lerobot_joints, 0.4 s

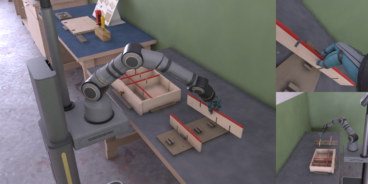R joints 48 40 15 84 26 30 -58, 540 -270 947, 0 0 -100, 100 0 0, 1, tips 12 32 105, 21 45 106, 6 47 105. Torso joints 573. Base. Camera -289 -1119 1778, 38 76 -53, 88 -47 -4
{"j1.pos": 48.0, "j2.pos": 40.0, "j3.pos": 15.2, "j4.pos": 84.0, "j5.pos": 25.7, "j6.pos": 29.9, "j7.pos": -58.1, "grip.pos": 2, "thumb_x.pos": 12.3, "thumb_y.pos": 32.0, "thumb_z.pos": 104.6, "index_x.pos": 20.6, "index_y.pos": 45.0, "index_z.pos": 106.1, "middle_x.pos": 6.0, "middle_y.pos": 46.8, "middle_z.pos": 104.9, "t1.pos": 573.4, "forward.pos": 0.0, "left.pos": 0.0, "turn_left.pos": 0.0}

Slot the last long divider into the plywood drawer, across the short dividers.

{"j1.pos": 50.9, "j2.pos": 33.9, "j3.pos": 20.6, "j4.pos": 84.1, "j5.pos": 25.4, "j6.pos": 42.6, "j7.pos": -67.3, "grip.pos": 0, "thumb_x.pos": 15.3, "thumb_y.pos": 44.0, "thumb_z.pos": 100.6, "index_x.pos": 18.8, "index_y.pos": 37.7, "index_z.pos": 103.6, "middle_x.pos": 5.3, "middle_y.pos": 41.9, "middle_z.pos": 103.0, "t1.pos": 573.5, "forward.pos": 0.1, "left.pos": 0.1, "turn_left.pos": 0.0}
